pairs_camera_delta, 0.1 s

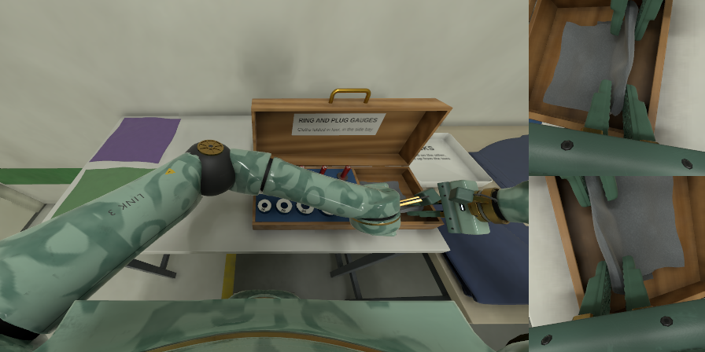R 399 87 474, -34 21 92, -1 -98 21, 15. L 318 89 471, 61 16 77, 2 98 -21, 14. Base. Head 0 54. Camera 480, 0 -58 -81

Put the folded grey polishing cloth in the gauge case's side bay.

R: position x=+0 y=-2 z=+0 rotation rx=-0.3 ry=+0.0 rz=-0.4 grip=+5 | L: position x=+0 y=-1 z=+0 grip=+5 | base forward=+0 left=+0 turn_left=+0.0 | head pan=+0.1 tilt=+0.0
